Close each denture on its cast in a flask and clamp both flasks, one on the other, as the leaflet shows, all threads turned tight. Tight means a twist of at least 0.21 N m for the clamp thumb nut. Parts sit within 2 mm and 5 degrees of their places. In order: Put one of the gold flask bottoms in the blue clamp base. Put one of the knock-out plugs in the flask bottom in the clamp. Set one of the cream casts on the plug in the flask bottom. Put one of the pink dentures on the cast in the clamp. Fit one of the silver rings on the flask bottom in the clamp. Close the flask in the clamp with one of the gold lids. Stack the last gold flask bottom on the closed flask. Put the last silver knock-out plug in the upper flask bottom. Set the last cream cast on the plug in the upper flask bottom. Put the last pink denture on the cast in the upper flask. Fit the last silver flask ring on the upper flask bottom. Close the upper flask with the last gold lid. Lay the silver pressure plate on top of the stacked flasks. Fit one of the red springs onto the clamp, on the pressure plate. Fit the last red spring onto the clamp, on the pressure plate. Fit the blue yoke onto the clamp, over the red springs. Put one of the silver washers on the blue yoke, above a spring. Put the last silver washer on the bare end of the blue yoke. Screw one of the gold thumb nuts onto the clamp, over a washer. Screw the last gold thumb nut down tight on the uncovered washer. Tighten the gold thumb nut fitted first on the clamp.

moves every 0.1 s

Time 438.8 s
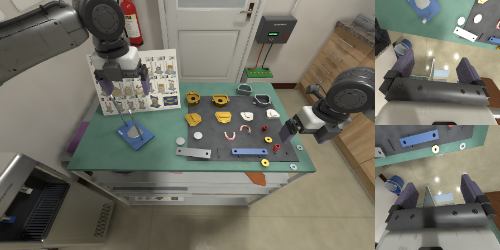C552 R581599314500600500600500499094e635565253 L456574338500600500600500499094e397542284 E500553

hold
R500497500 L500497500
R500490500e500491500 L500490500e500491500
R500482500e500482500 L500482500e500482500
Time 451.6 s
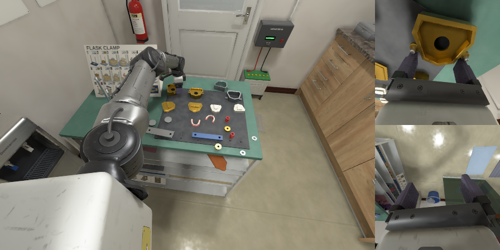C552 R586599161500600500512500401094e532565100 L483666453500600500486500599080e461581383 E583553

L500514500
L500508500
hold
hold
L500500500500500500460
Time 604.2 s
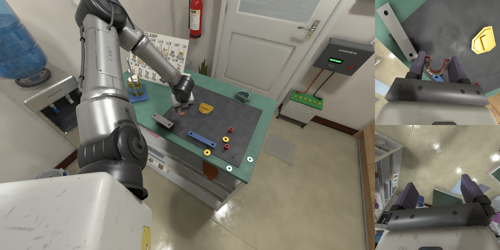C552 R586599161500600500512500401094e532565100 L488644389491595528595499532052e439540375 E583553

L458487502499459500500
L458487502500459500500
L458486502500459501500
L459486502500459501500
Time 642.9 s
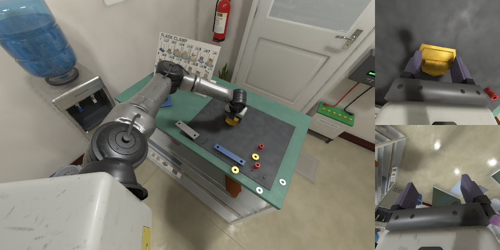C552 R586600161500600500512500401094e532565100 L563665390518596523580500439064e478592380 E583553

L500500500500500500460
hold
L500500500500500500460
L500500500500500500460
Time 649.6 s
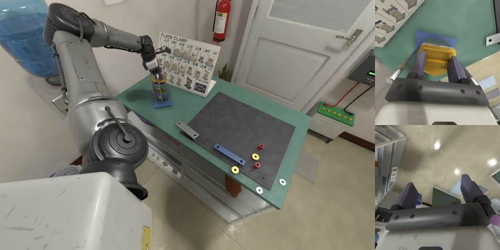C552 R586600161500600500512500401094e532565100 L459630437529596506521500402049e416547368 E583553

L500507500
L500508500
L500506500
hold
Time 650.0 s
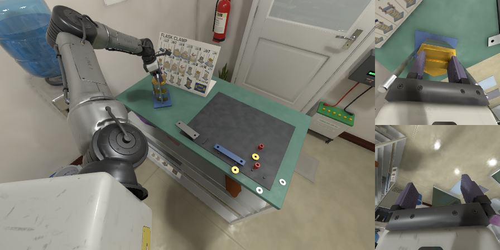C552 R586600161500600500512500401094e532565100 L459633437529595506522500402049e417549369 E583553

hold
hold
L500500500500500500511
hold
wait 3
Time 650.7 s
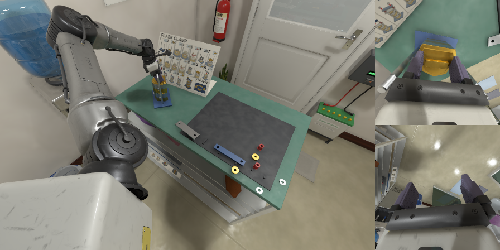C552 R586600161500600500512500401094e532565100 L459633437529595506521500402058e417549369 E583553

hold
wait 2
L499496500e497500498
L498491499e495498497
L489487498
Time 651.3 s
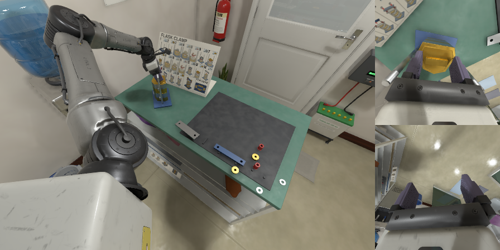C552 R586600161500600500512500401094e532565100 L459631437529596506521500402060e415548368 E583553

L479486496
L472489494
L471492493
L478495495
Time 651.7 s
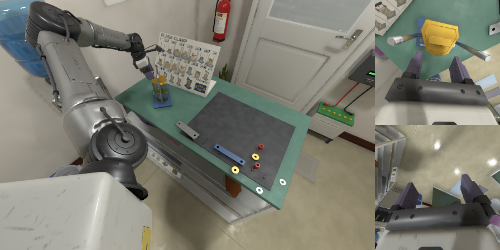C552 R586600161500600500512500401094e532565100 L447626434529595507522500402060e409545363 E583553

L487496497
L494498499
hold
hold
hold
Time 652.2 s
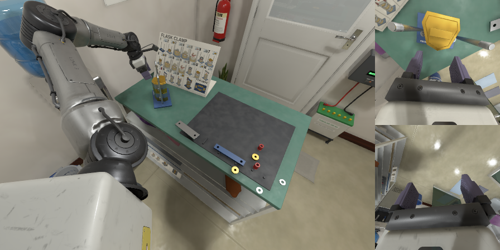C552 R586600161500600500512500401094e532565100 L444625434529595506522500402060e407544362 E583553

Le495507499
Le489515497
Le486520496
Le486522496
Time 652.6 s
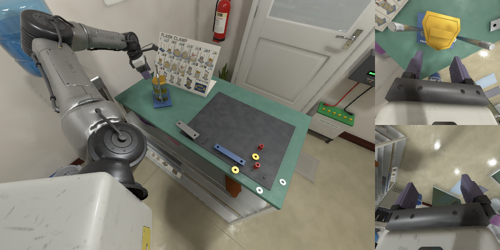C552 R586600161500600500512500401094e532565100 L444625434529596506521500402060e404549361 E583553

Le487522496
Le489524498
Le490526498
Le490528496
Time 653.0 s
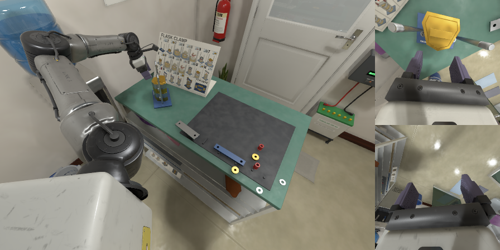C552 R586600161500600500512500401094e532565100 L444625434529595506521500402060e398560359 E583553

Le492528497
Le493529496
Le495530498
Le498531498
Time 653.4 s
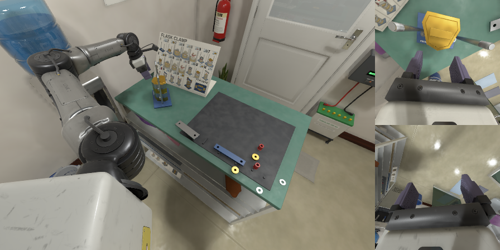C552 R586600161500600500512500401094e532565100 L444625434529595506521500402060e395573358 E583553

Le500530499
Le502529500
Le502523499
hold
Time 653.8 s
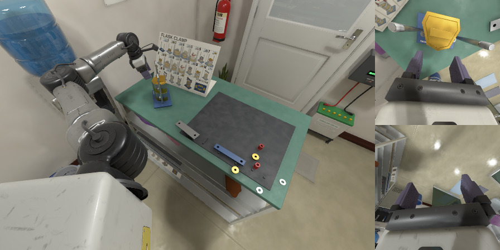C552 R586600161500600500512500401094e532565100 L444625434529595506522500402060e396584357 E583553

hold
hold
hold
L500493500
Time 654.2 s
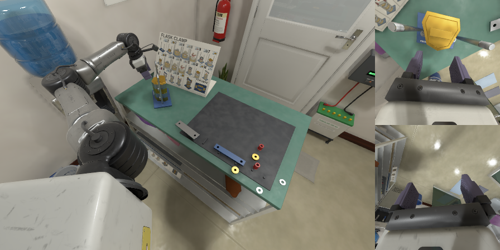C552 R586600161500600500512500401094e532565100 L444625434529595506522500402060e396585357 E583553

L501484499
L501472499500501500500
L504465496500502501494
L514466484500508502500e498488499
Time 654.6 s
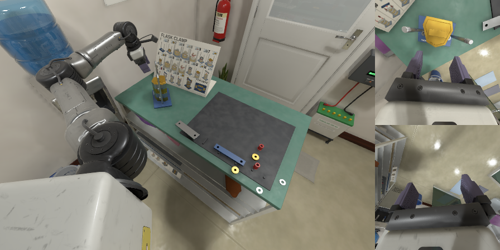C552 R586600161500600500512500401094e532565100 L446612432528596506519501402060e395580358 E583553

L526474469500516502500e497493498
L534482459500520503500e496496496
L538489454501522503500e498498498
L539500453501524503500e499499499
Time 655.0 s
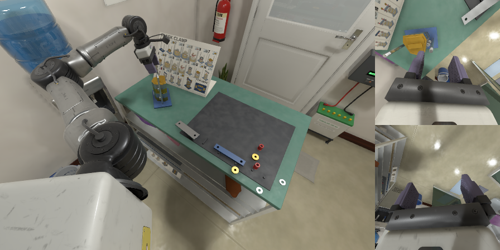C552 R586600161500600500512500401094e532565100 L458606417525597500493502400054e394577357 E583553

L538513454501524503500e501503501
L536525456501522503500e503505503
L534534459502521502500e505509504
L531541463501519502500e507509506
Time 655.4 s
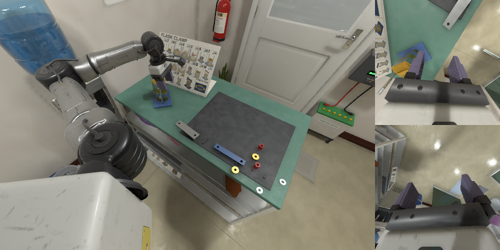C552 R586599161500600500512500401094e532565100 L473615398519598496461504408054e395579358 E583553

L529546466501517501500e509505508
L526548469501516501500e510507509
L523547472502514501500e514507511
L522545474502513501500e516503513
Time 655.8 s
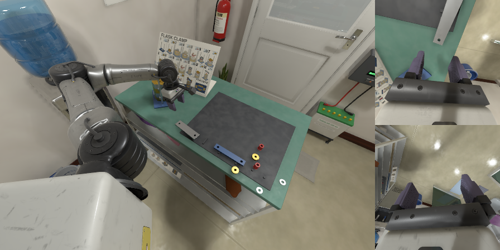C552 R586600161500600500512500401094e532565100 L486638383516599494438505421054e400582362 E583553

L520543476501512501500e518504514
L516539480501510500500e518503513
L513535484501508500500e517502512
L507527491e512503508
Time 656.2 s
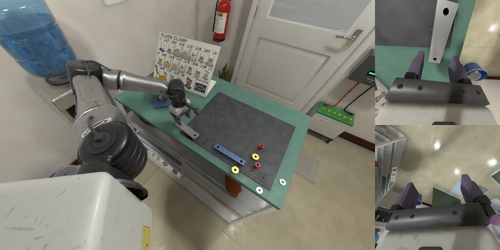C552 R586600161500600500512500401094e532565100 L492653376514599493428505430054e408583368 E583553

L503518497501502500500
L500509499
L500503500500500500500
hold
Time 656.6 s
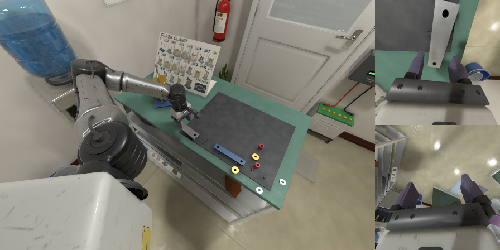C552 R586600161500600500512500401094e532565100 L493658375514599493427506432054e411583369 E583553

hold
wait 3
L501505499
L502512498499500501500
L503519498
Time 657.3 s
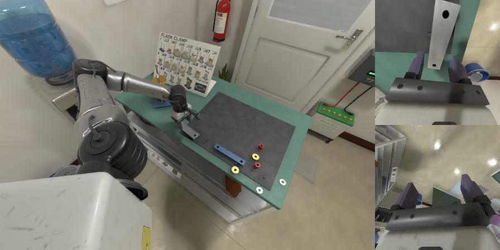C552 R586600161500600500512500401094e532565100 L493660374513599493427505431054e412584370 E583553

L504521498
L502519499
L502514499
L501507499
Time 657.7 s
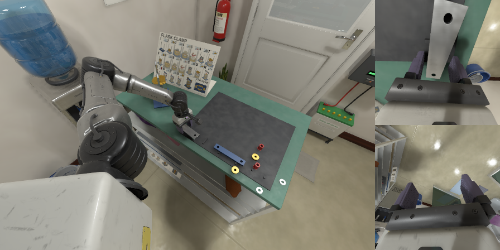C552 R586600161500600500512500401094e532565100 L495668374513599493427504431054e417584373 E583553

hold
L500500500
L500500500500500500460
L500500500500501500460
L500500500500501500460
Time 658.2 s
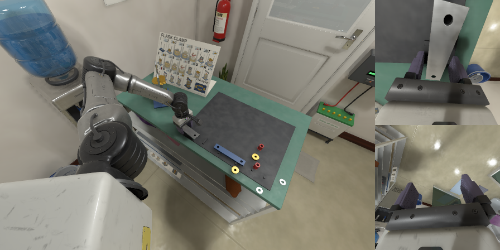C552 R586600161500600500512500401094e532565100 L495669374513599493427504432054e417584373 E583553

hold
hold
L500500500500500500460
L500500500500500500460
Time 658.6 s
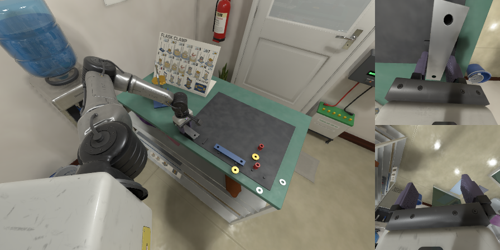C552 R586600161500600500512500401094e532565100 L495669374513599492427504432040e417584373 E583553

hold
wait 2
L500493500
L499484500
L494470503
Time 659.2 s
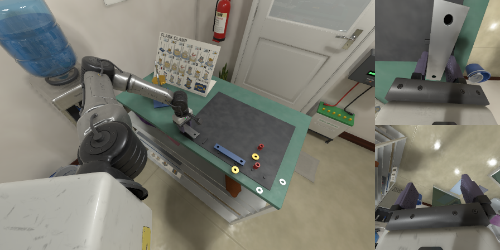C552 R586600161500600500512500401094e532565100 L495666374513599493427504432040e416583372 E583553

L487460506500502500500
L476458509500504501500e468494480
L466460512500505502500
L458464516501506502500
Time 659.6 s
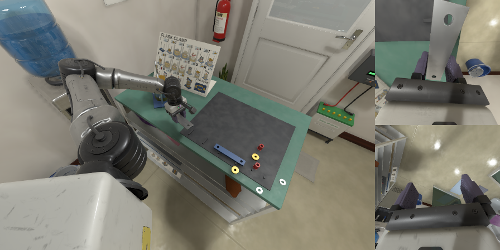C552 R586600161500600500512500401094e532565100 L487651377512599492424504435040e403580364 E583553

L453466518501507501500e466489470
L450468519501507501500e467490468
L448469520501507502500e470487469
Re500500500 L448469523502508502500e476486472
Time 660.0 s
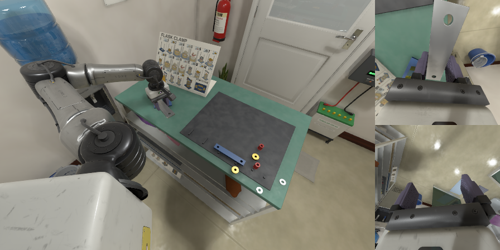C552 R586600161500600500512500401094e532565100 L466636384509599493418503443040e389574351 E583553

L449469526502509502500e482486476
L452469531502509502500e488487483
L457469536502510502500e495488492
L468471545502511502500e505488506
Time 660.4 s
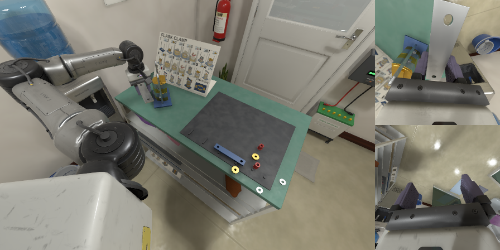C552 R586600161500600500512500401094e532565100 L443621398505600495410502457040e383569343 E583553

L481474554502511502500e517491522
L498480559503510502500e527494533
L512487559503509502500e535496539
L519492554503508502500e539500540
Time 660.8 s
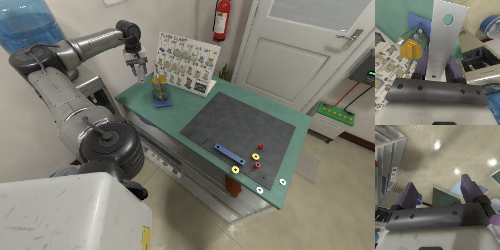C552 R586599161500600500512500401094e532565100 L440612422502600498404501471040e394566356 E583553

L518495547502507502500
L513500533502505501500
L508503520
L504503509
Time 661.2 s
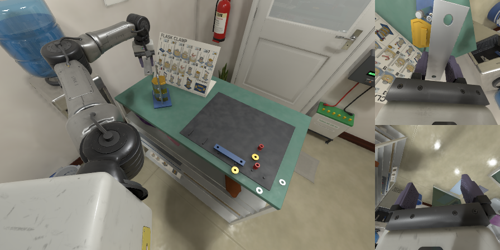C552 R586600161500600500512500401094e532565100 L446612437500600500402500479040e405567366 E583553

hold
hold
hold
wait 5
L504499501
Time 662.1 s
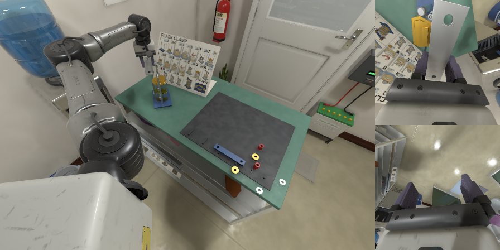C552 R586600161500600500512500401094e532565100 L446613437500600500402500479040e406567366 E583553

L509499503
L516499504
L520500505
L518500504500501500500
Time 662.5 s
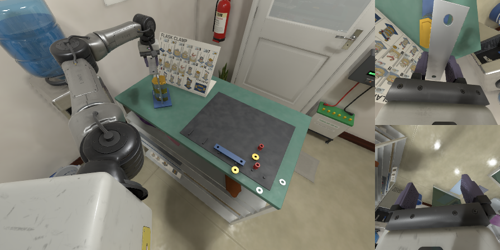C552 R586600161500600500512500401094e532565100 L453613439500600500402500479040e410567369 E583553

L512499503
L506499501
hold
L500501501
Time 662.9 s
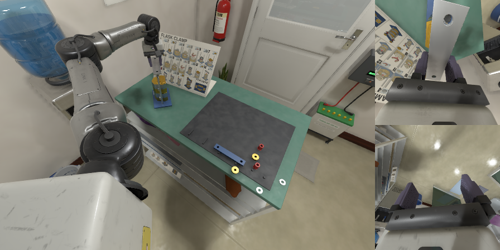C552 R586600161500600500512500401094e532565100 L456613439500600500402500479040e412567370 E583553

L500504501
L500506500
L500507500
L500510500e500507501
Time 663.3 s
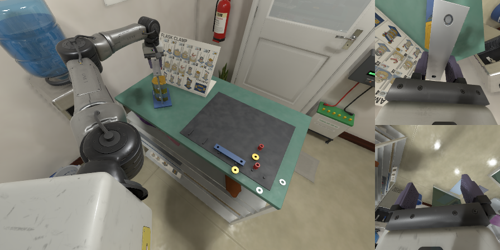C552 R586600161500600500512500401094e532565100 L456616439500600500402500479040e412567370 E583553

L500512500
L500511500
L500508500
L500504501
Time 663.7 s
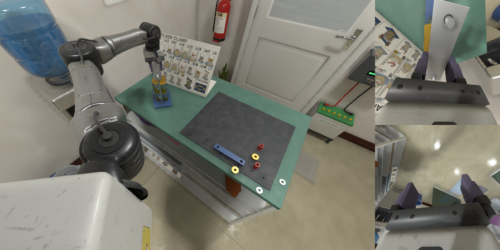C552 R586600161500600500512500401094e532565100 L456621439500600500402500479040e412569370 E583553

hold
hold
hold
hold
L500505500
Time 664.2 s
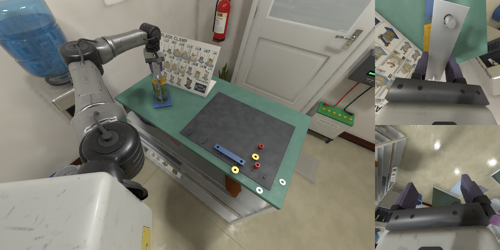C552 R586600161500600500512500401094e532565100 L456622439500600500402500479040e412569370 E583553

L500512500
L501519500
L500522500
L500517500
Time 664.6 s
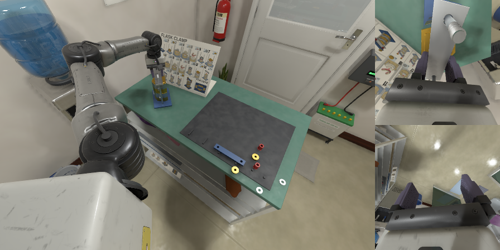C552 R586600161500600500512500401094e532565100 L456631439500600500402500479040e413571371 E583553

L500509500
L500503501
hold
hold
L500501500500500500512
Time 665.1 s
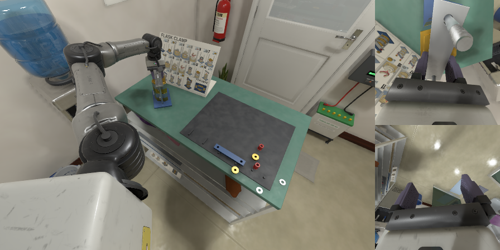C552 R586600161500600500512500401094e532565100 L456633439500600500402500480040e413572371 E583553

hold
hold
hold
hold
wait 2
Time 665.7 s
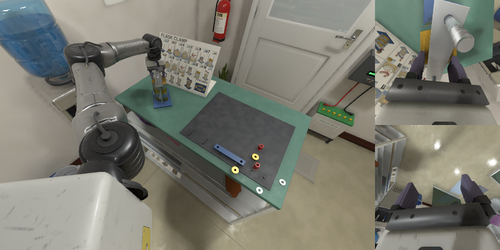C552 R586600161500600500512500401094e532565100 L456633439500600500402500480052e413572371 E583553

hold
L500492500
L500483500e498498499
L500472500e497496498
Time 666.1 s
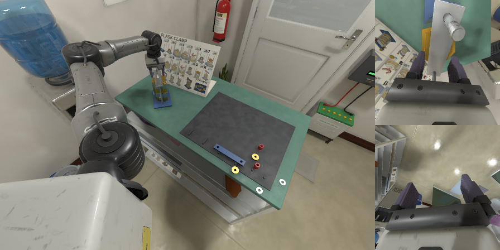C552 R586600161500600500512500401094e532565100 L456628439500600500402500480052e413571371 E583553

L502463499500501500486e498491498
L508463494500507501500e499491499
L518470488500515500500
L531486479500526500500
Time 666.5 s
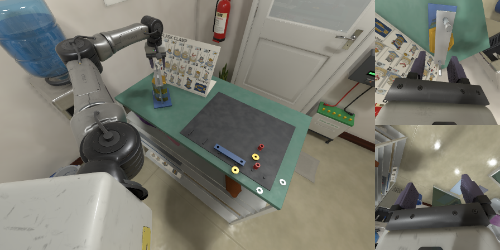C552 R586600161500600500512500401094e532565100 L459614437500600500400500490049e412567370 E583553

L540502471500535500500
L545510467499539500500e506505504
L547513466499540500500
L548514466500541500500
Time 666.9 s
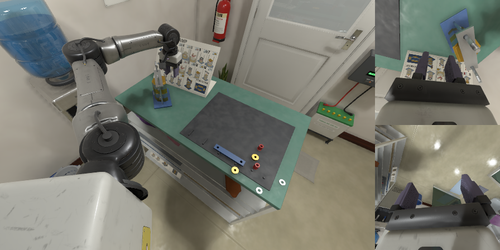C552 R586600161500600500512500401094e532565100 L478618423500600500410500545038e415569372 E583553

L547515466500541500500
L547514467499541500500e522505511
L547514466499541500500e525509512
L548513466499541499500
